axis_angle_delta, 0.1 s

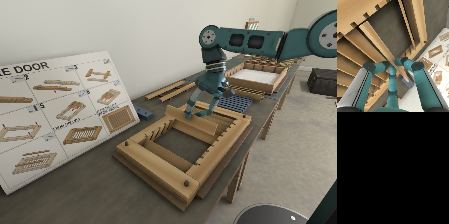R 481 -83 85, 49 26 -83, 87 -16 46, 2, tips 0 -7 151, 12 7 153, -6 3 151. Base. Camera 475 393 357, 15 -86 -48, -99 -16 -2

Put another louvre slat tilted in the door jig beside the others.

position: 2.0 4.8 -1.1; rotation: 0.97 -0.23 0.00 5.1; gripper: 0.1; thumb: 0.0 1.1 -0.6; index: -2.0 -1.2 -1.3; middle: 1.7 -0.9 -1.2
base: 0.0 0.0 0.0
